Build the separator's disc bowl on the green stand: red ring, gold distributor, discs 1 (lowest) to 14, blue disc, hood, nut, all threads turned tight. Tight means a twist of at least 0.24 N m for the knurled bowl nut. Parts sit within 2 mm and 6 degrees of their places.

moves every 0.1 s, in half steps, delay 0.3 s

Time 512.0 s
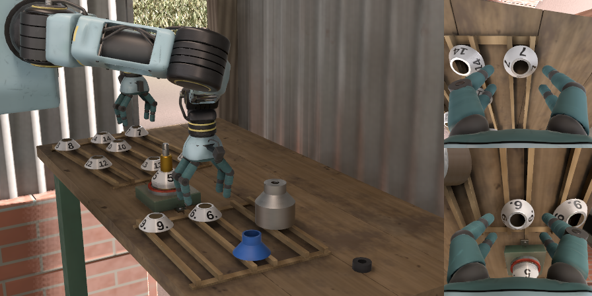C517 R486637596500600500411500455075t519455631i519546631m481546631r481454631e487552526 L428637761500600498582501557075t519546631i519454631m481453632r481546632e373550718

hold
hold
hold
hold
R501500496 L501496493
hold
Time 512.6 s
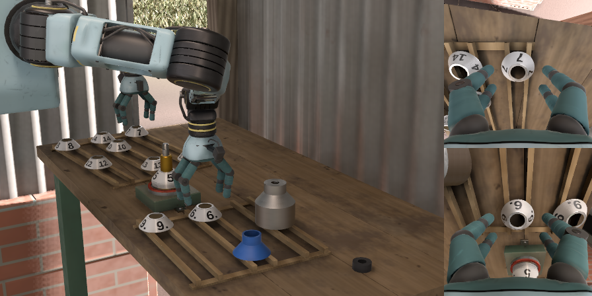C517 R486637596500600500411500455075t519455631i519546631m481546631r481454631e487552526 L428637763500600500582500557075t519546631i519454631m481453632r481546632e374550718

hold
hold
L500498497
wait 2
R498520496
R500540497
R498560499
R498566499e502524523
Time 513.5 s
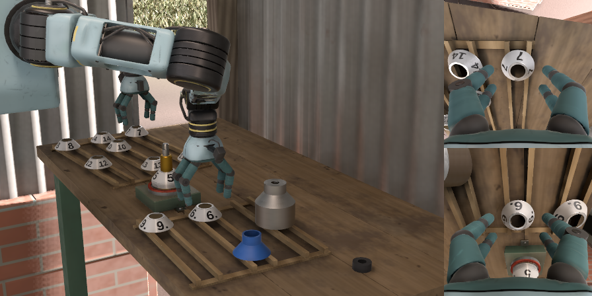C517 R486637596500600500411500455075t519455631i519546631m481546631r481454631e487552525 L428637762500600500582500557075t519546631i519454631m481453632r481546632e374550718

R498558499
R500544497
R498526496
R498512496
hold
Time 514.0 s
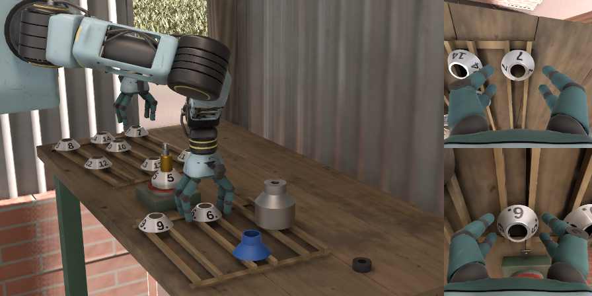C517 R486648596500600500411500455075t519455631i519546631m481546631r481454631e487557529 L429637762500600500582500557075t519546631i519454631m481453632r481546632e374550718

hold
hold
R498498499t500504500i500495500m500495500r500505500
R500498500
Rt500504500i500495500m500495500
Rt500504500i500496500m500495500r500504500
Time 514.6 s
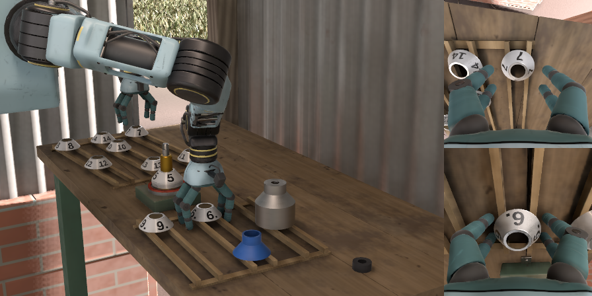C517 R486651596500600500411500455075t519455631i519546631m481546631r481454631e487558529 L428637762500600500582500557075t519546631i519454631m481453632r481546632e374550718

R498498499i500494500m500495500r500505500
R498494499i500498500m500498500r500503500
R497476500t500503500i500494500m500495500r500505500
R493454505t500501500i500501500m500500499r500500499
R481420523m500501500r500499500
